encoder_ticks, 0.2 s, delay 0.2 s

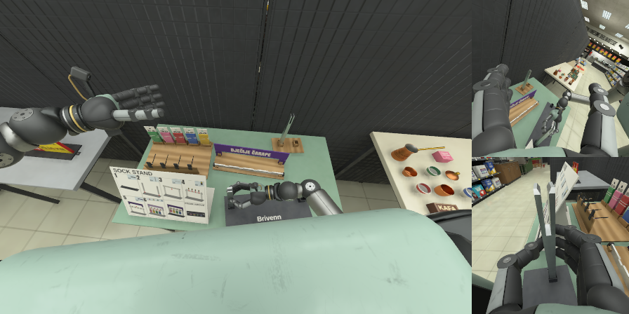R joints -14 25 -12 104 -66 4 91, 326 -11 197, 11 95 -30, 99 -11 2, 11, tips 0 -17 144, 23 12 146, 0 12 146, -23 12 146. L joints -27 132 -18 129 58 28 -156, 456 159 596, 29 -95 -7, -88 -30 38, 126, tips 0 76 145, 23 -74 147, 0 -74 147, -23 -74 147. Torso joints 905. Base. Head -6 59. Camera 120 -6 866, 51 -5 -86, -10 -99 0
1886,2327,1911,3228,1299,2088,3086,11,0,-17,144,23,12,146,0,12,146,-23,12,146,1739,3555,1845,3516,2712,2367,276,126,0,76,145,23,-74,147,0,-74,147,-23,-74,147,905,0,0,2048,1980,2720

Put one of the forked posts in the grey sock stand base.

1880,2331,1917,3248,1298,2086,3099,0,0,16,125,23,-7,137,0,-7,137,-23,-7,137,1744,3555,1839,3521,2713,2368,272,126,0,76,145,23,-74,147,0,-74,147,-23,-74,147,906,0,0,2048,1980,2720
